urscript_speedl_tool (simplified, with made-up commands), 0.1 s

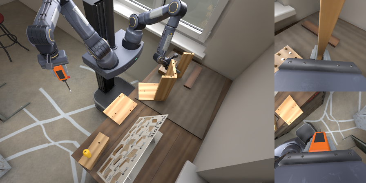R -328 616 478, 0 100 0, -92 0 -38, 42. L 405 873 763, 82 58 1, 1 0 -100, 16. Base. Camera 970, 8 84 53, 100 -9 0

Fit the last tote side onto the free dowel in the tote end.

right: speedl(in_tool([0.000, 0.000, 0.000, 0.00, 0.00, 0.00]), a=5)
right: rq_move(181)
left: speedl(in_tool([0.024, -0.001, -0.017, 0.00, 0.00, 0.00]), a=5)
left: rq_move(254)
set_base([0.000, 0.000, 0.00])
